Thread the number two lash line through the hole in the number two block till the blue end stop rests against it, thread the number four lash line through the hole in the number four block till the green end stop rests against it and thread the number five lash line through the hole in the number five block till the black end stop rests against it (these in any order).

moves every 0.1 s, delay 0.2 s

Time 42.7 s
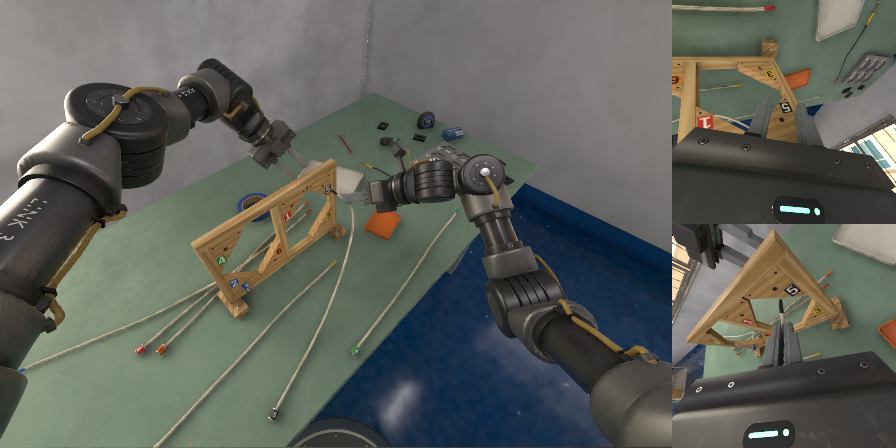C551 R506626373423554535563550559004e578617300 L478625398556583502565454561032e430554329 E500550

L499500500
hold
hold
hold
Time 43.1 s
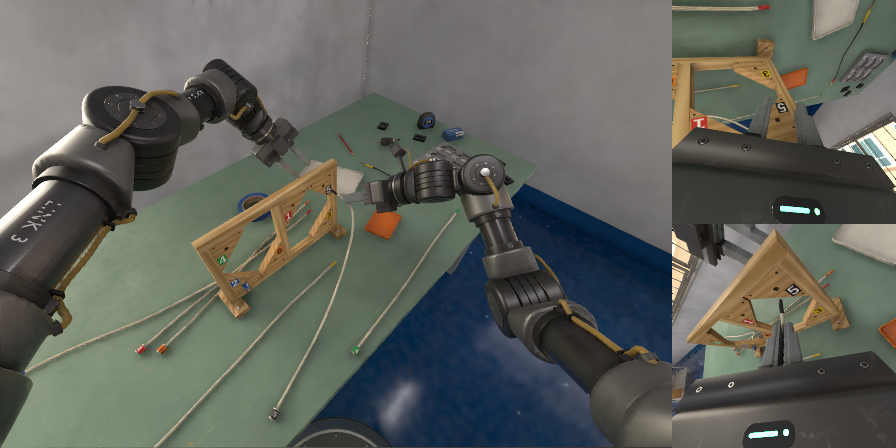C551 R506626373424554535563550559004e579617300 L479625399557582502565453560032e435555329 E500550

hold
R500500500
hold
hold
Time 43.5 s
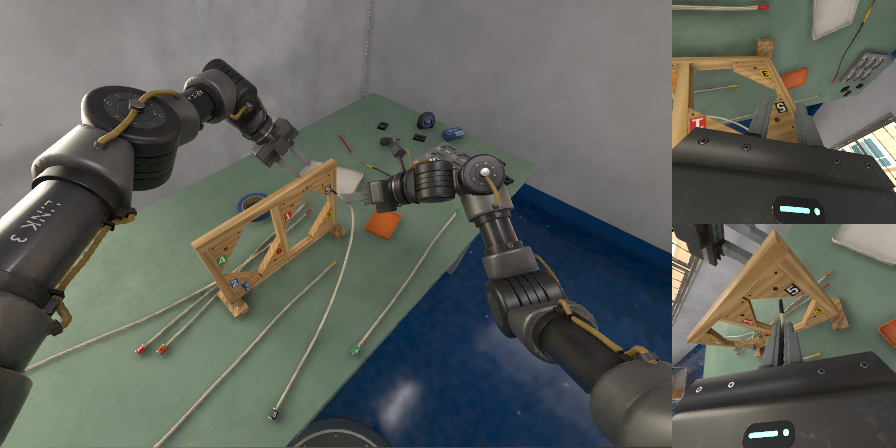C551 R506626373423554535563550559004e578617300 L479625399557582502565454561032e434555329 E500550

hold
hold
hold
hold
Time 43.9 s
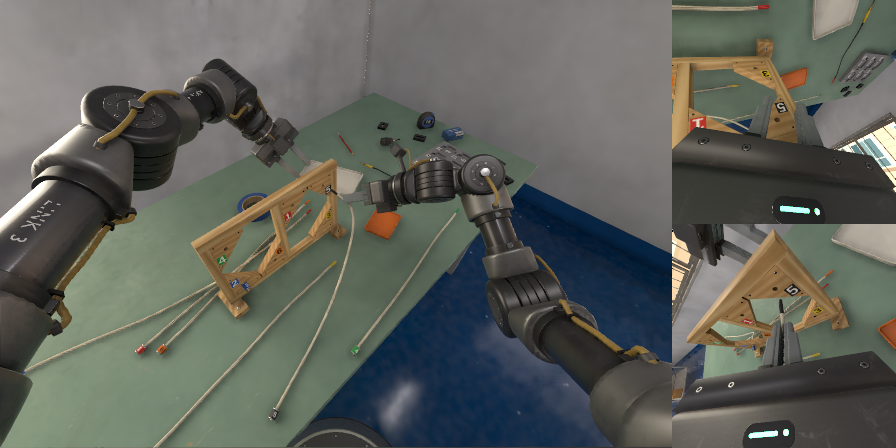C551 R506626373423554535563550559004e579617300 L479625399557582502565454561032e434555329 E500550

hold
R498499501500499501500
R496499503501497501500e502494504
R493499505501497500500e503491507
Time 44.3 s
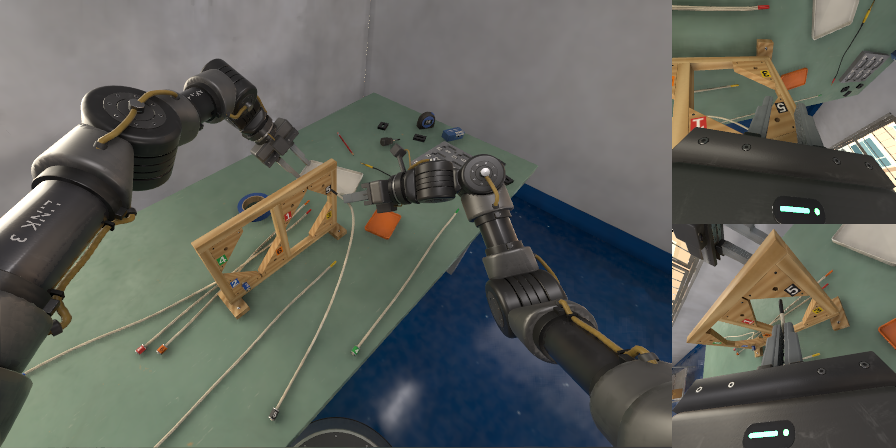C551 R506626373423554535563550559004e579617300 L479625399557582502565454561032e434555329 E500550

R492499506501498500500e502491508
R493500506e501493506
R495499506e501493505
R495499505e501494505
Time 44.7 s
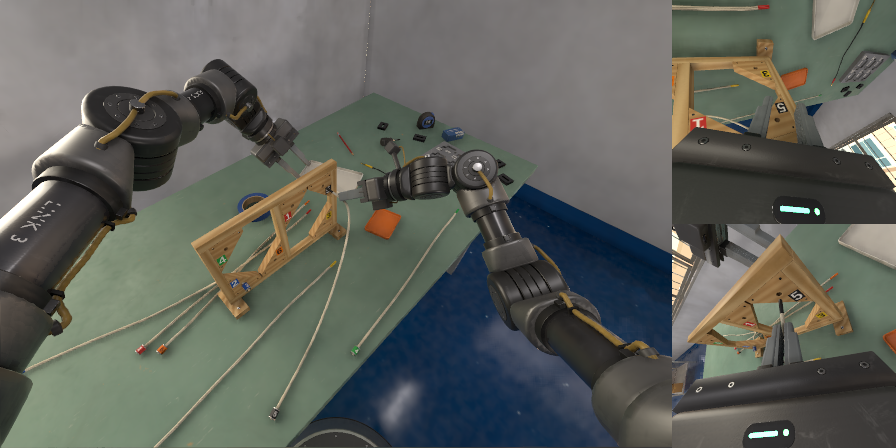C551 R503626376422553533560550562004e579614302 L479625399557582502565454561032e434555329 E500550

R495500504500499500500e501494505
R496500504
R498500504
hold
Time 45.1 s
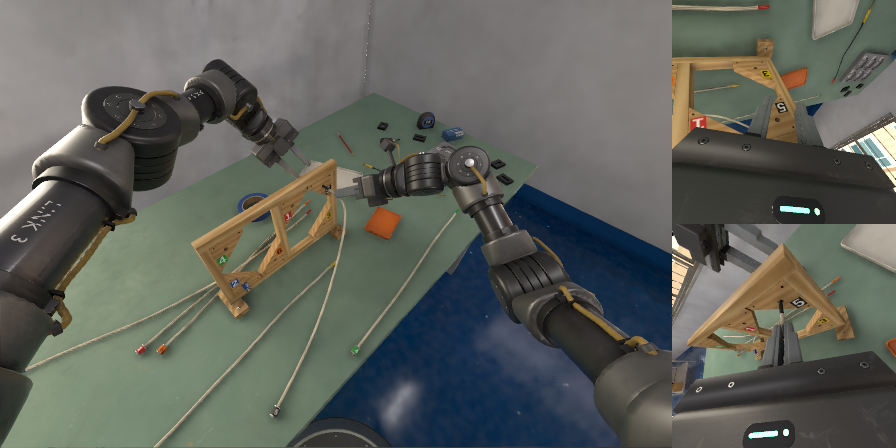C551 R501626378421553532559550563004e580611305 L479625399557582502565454561032e434555329 E500550

R499499500
hold
hold
hold
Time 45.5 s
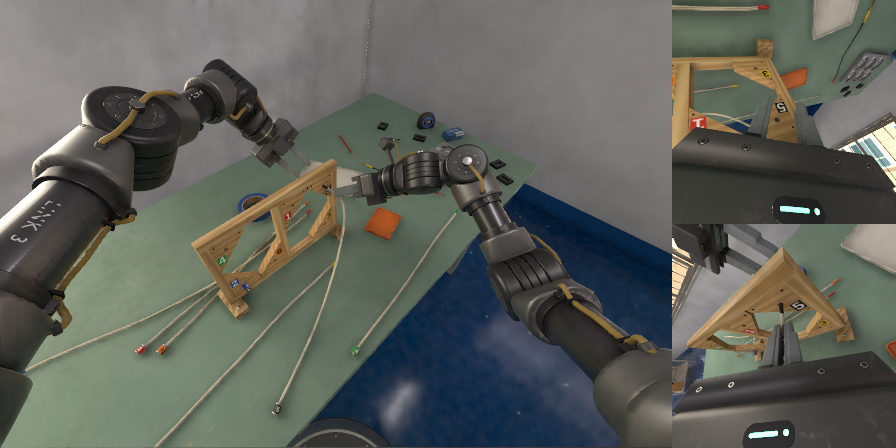C551 R500626379421553532559550563004e579610305 L479625399557582502565454561032e434555329 E500550

hold
hold
hold
hold
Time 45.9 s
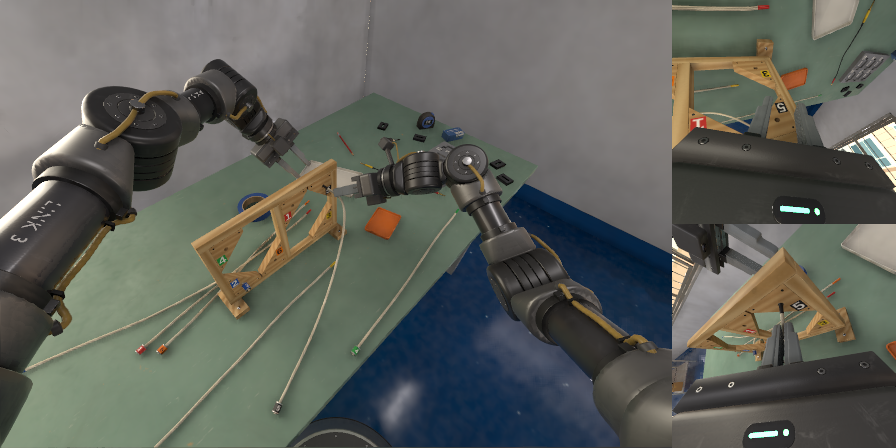C551 R500626379421553532559550563004e579610305 L479625399557582502565454561032e434555329 E500550

R500500500
R498500502
R496500504
R493500507
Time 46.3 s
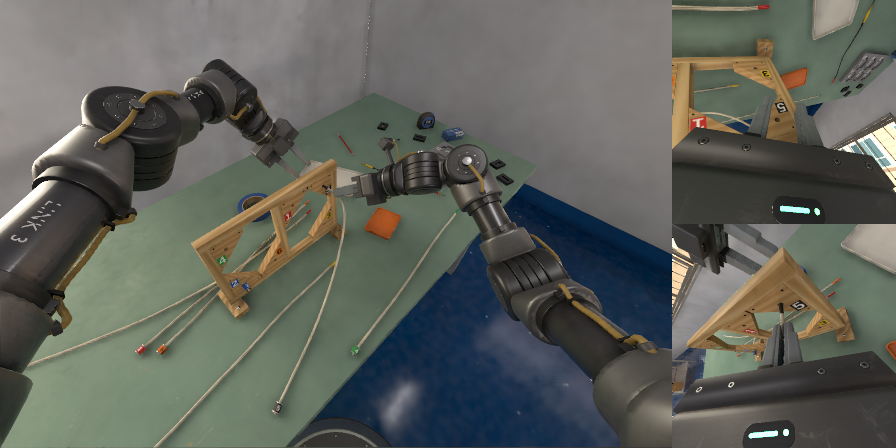C551 R500626379421553532559550563004e579610305 L479625399557582502565454561032e434555329 E500550

R491499509500501500500
R490499510
R491500509
R493500508
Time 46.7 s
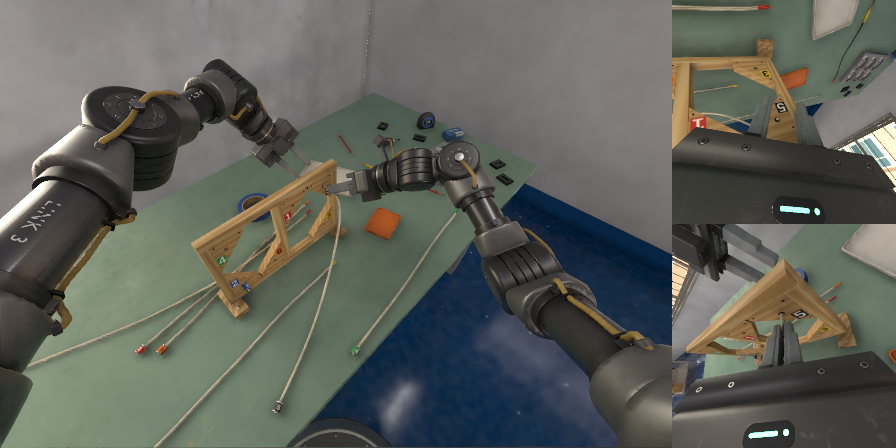C551 R497626382422553532560550563004e577608307 L479625399557582502565454561032e434555329 E500550

R495500505
R497500502
hold
hold
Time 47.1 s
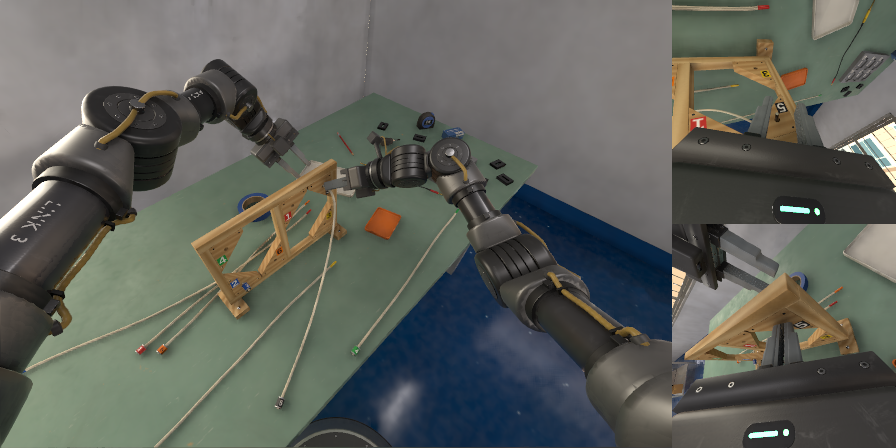C551 R494626385422553532560550563004e574606310 L479625399557582502565454561032e434555329 E500550

hold
hold
hold
hold
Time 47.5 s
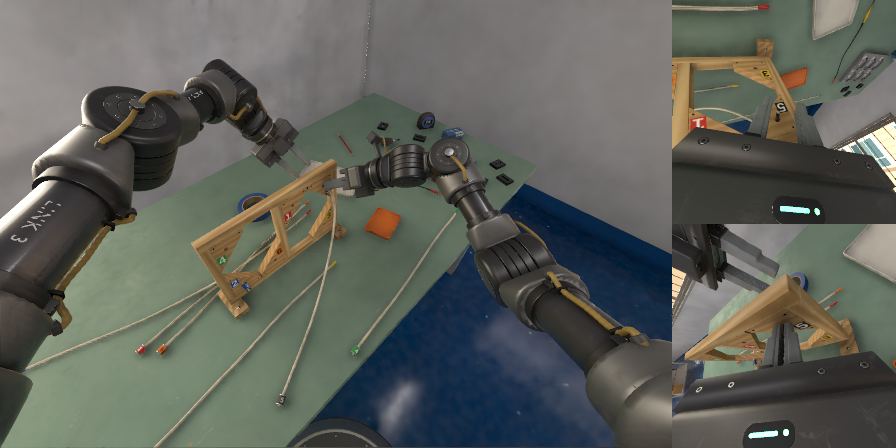C551 R494626385422553533560550563004e573606310 L479625399557582502565454561032e434555329 E500550

L503502498500500500497
L507505496500500500494
L511508493
L514509491500500499500
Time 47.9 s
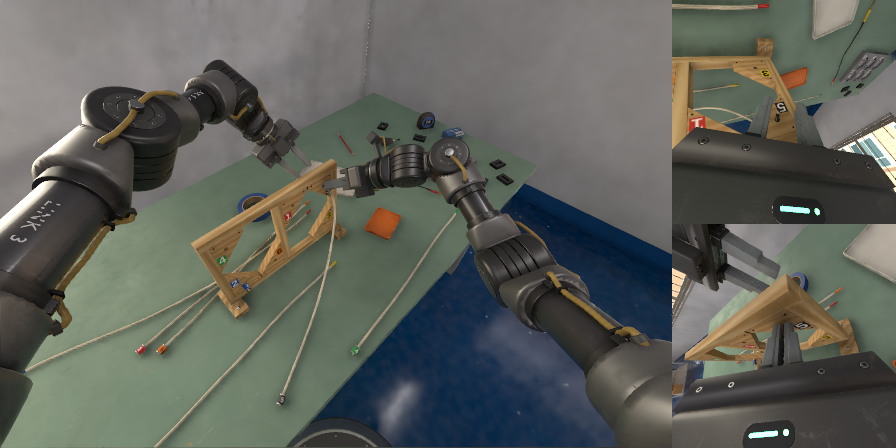C551 R494626385422553533560550563004e573606310 L480625398557582502565454561031e434555329 E500550

L513508491
L511507492
L508505495
L505503497500500500497
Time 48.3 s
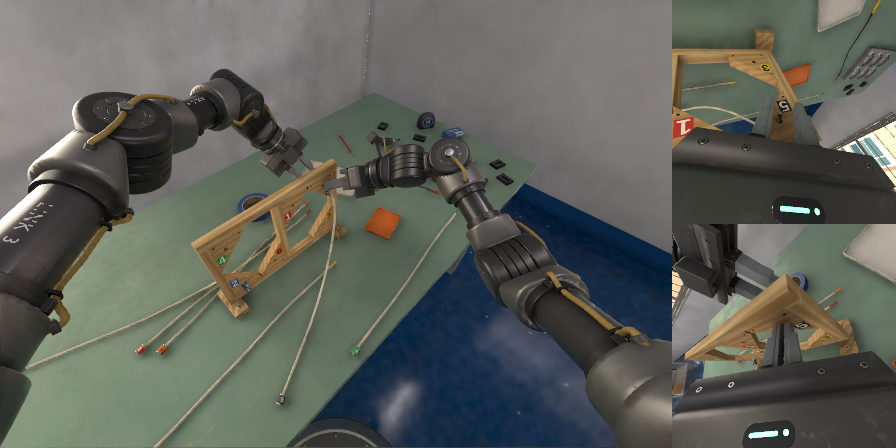C551 R494626385422553533560550562004e573606310 L485629395557582502564453561026e432556329 E500550

L503501499500500500497
hold
hold
L500500499500500500477
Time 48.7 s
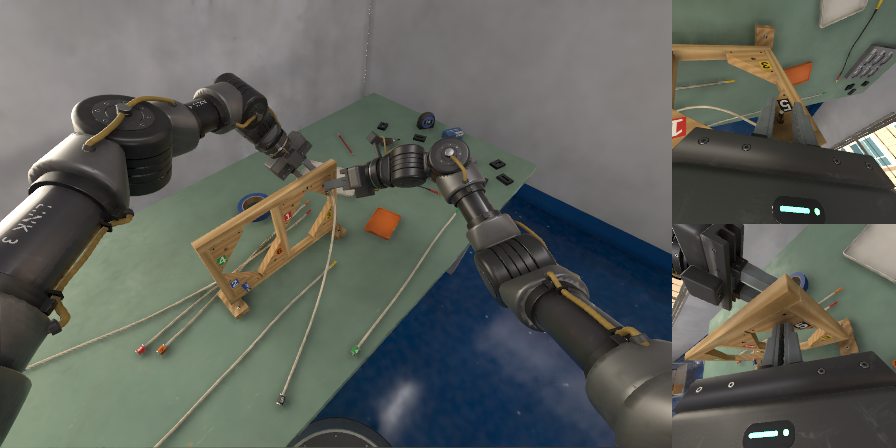C551 R494626385422553533560550562004e573606310 L487630394557582502564453561023e431557329 E500550

hold
hold
hold
hold
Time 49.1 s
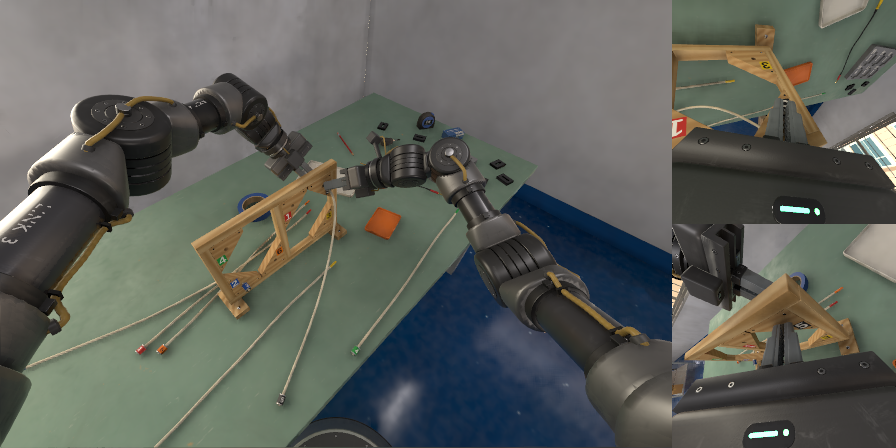C551 R494626385422553532560550562004e573606310 L487630394557582502564453561005e431557329 E500550

hold
hold
hold
hold
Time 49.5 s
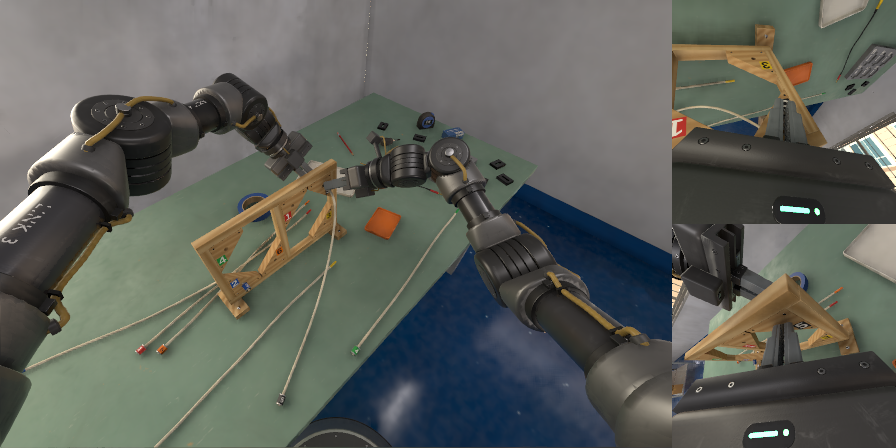C551 R494626385422553532560550562004e573606310 L487630394557582502564453561005e431557329 E500550

L500500499
hold
hold
hold
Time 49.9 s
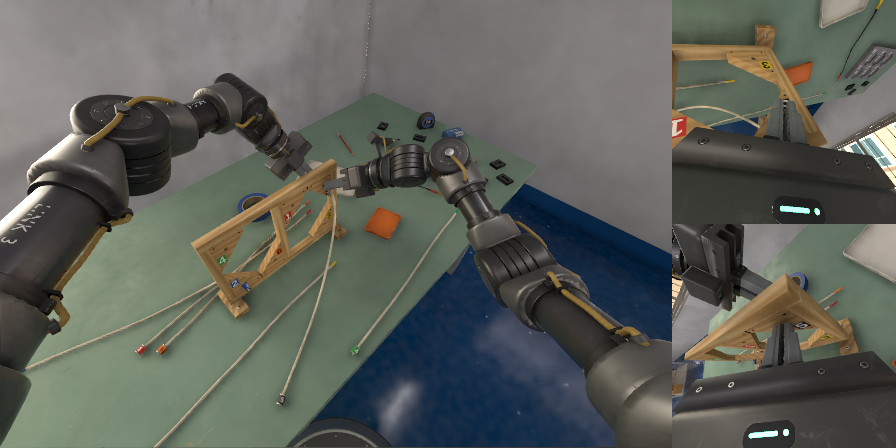C551 R494626385422553532560550562004e573606310 L487631394557582502564453561005e431557329 E500550

hold
hold
hold
hold
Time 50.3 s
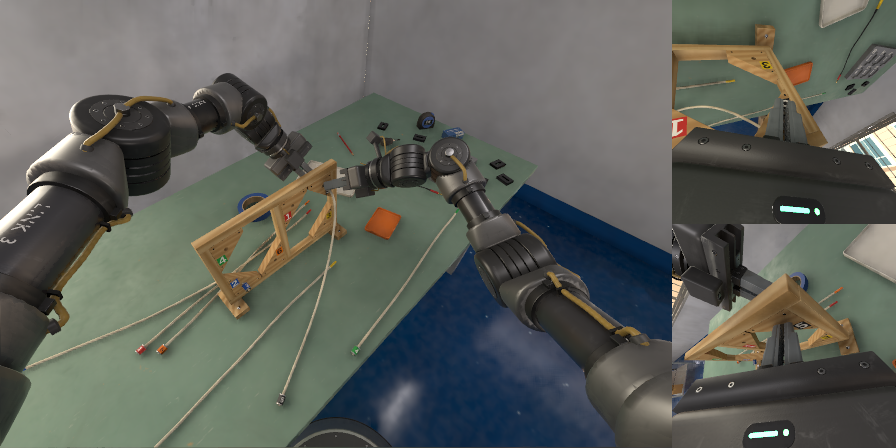C551 R494626385422553532560550562004e573606310 L487631393557582502564453561005e431557329 E500550

hold
hold
hold
hold
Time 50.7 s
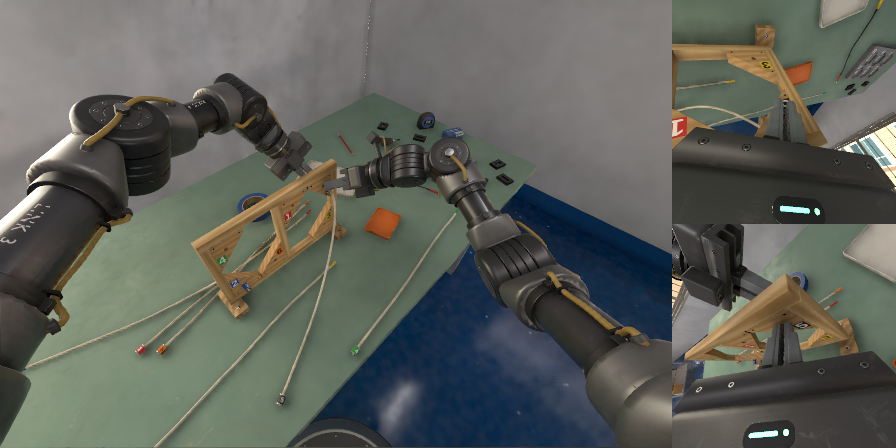C551 R494626385422553532560550562004e573606310 L487631393557582502564453561005e431557329 E500550

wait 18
R500500500500500500522
hold
hold
hold
hold
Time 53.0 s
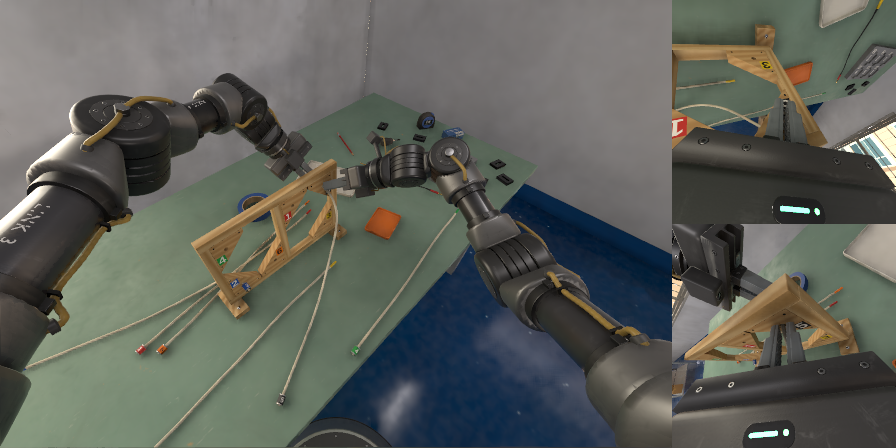C551 R494626385422553532560550562023e573606310 L487631393557582502564453561005e431557329 E500550

hold
hold
R502499499
R504497498
